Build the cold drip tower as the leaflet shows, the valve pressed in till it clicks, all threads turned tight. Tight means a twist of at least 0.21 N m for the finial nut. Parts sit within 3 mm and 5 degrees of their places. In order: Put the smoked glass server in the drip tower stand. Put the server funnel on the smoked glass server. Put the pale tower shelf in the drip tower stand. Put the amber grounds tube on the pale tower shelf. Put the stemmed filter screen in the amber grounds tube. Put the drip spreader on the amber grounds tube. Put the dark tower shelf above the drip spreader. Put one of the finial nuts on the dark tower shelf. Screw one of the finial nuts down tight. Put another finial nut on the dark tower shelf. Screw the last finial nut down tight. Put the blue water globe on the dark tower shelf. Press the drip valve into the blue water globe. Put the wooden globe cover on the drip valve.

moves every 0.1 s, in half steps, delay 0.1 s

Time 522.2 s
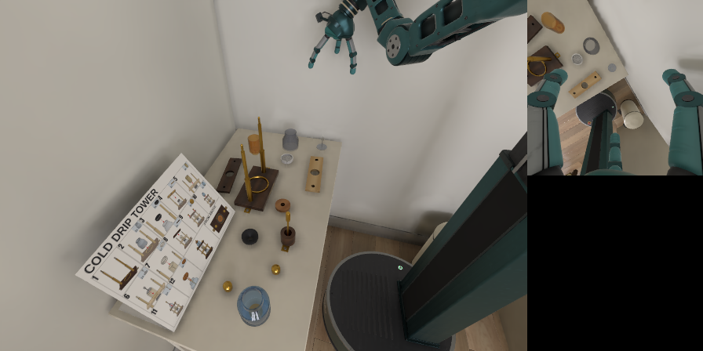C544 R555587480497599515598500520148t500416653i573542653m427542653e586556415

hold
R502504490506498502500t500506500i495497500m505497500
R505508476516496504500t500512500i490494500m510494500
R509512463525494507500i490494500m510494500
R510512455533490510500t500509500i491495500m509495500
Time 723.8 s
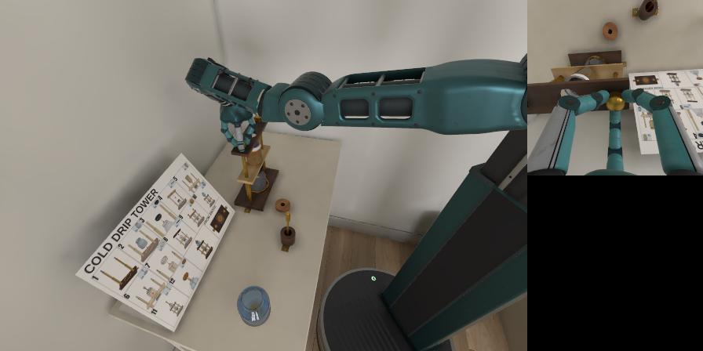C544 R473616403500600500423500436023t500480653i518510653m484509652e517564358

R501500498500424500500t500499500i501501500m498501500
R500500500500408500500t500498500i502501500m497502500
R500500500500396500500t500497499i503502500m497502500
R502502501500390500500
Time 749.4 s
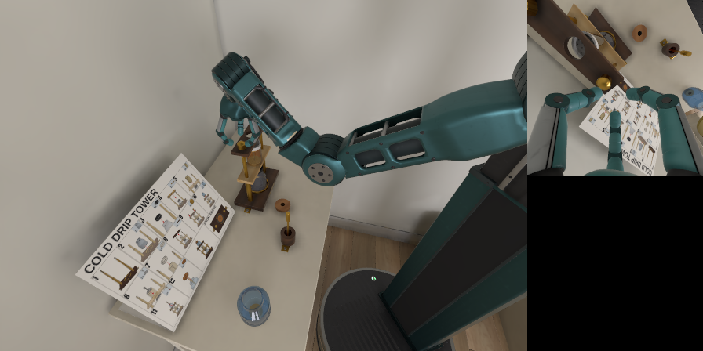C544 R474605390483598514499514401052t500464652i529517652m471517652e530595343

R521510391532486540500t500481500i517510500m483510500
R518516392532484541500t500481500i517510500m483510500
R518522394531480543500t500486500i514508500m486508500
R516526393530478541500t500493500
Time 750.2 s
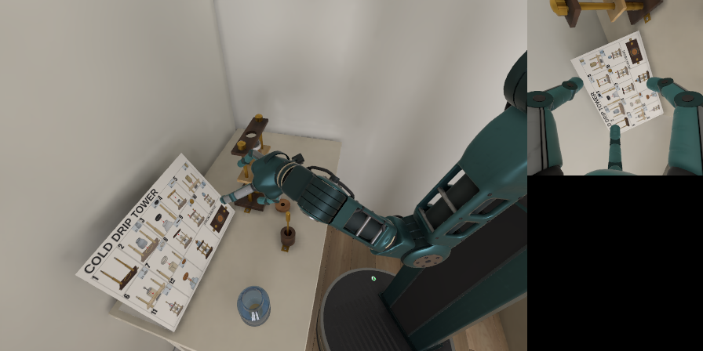C544 R480614346430563535509556418105t500439653i553530653m447530653e578622316

R503552405526468505500
R502558407525468496500
R498564412525468490500
R499568416526468486500
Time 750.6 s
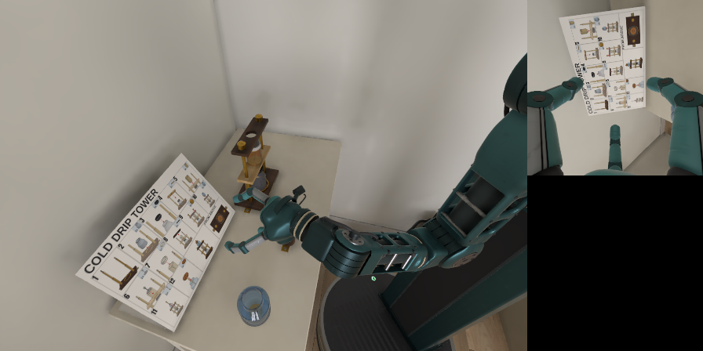C544 R480626326424557530527570434105t500439653i553530653m447530653e589622318

R499570423527470484500
R499570427526472482500
R501562434521476482500
R504552444516480485500
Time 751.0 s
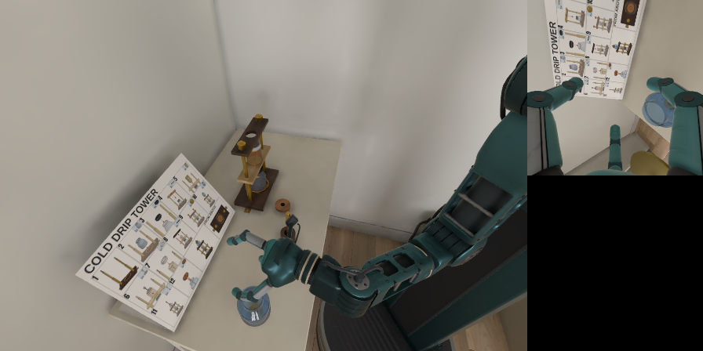C544 R480640311425561526547576455105t500439653i553530653m447530653e590622318

R505544457513484488500
R507538470510488491500
R504534484507492494500
R502530494
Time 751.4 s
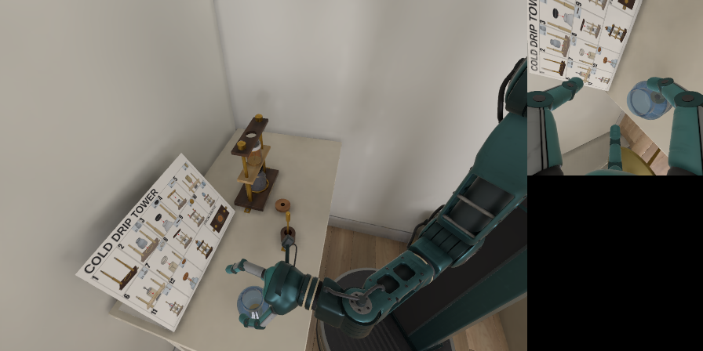C544 R481648304427564525555576466105t500439653i553530653m447530653e589622318

R501518498501498498500
hold
R500500500
hold
R500502500
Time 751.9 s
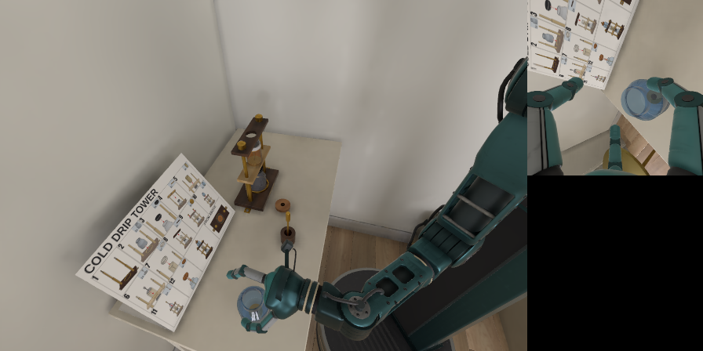C544 R481651304428565524556576467105t500439653i553530653m447530653e589622318

R500518500
R502538501
R501556503
R502564501499500502500
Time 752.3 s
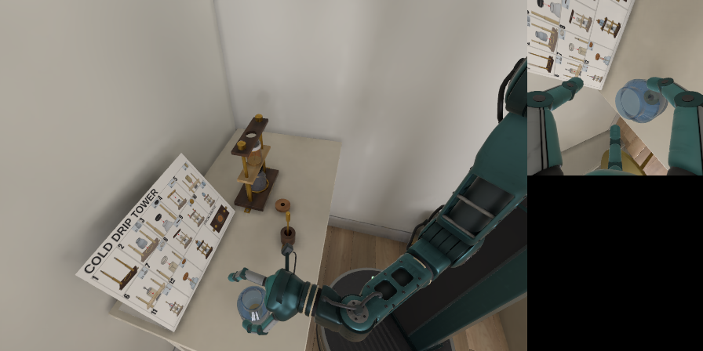C544 R481658304428565524556576467105t500439653i553530653m447530653e589622318

R500564500
R500558500
R500546500
R500534500t500502500i498499500m502499500
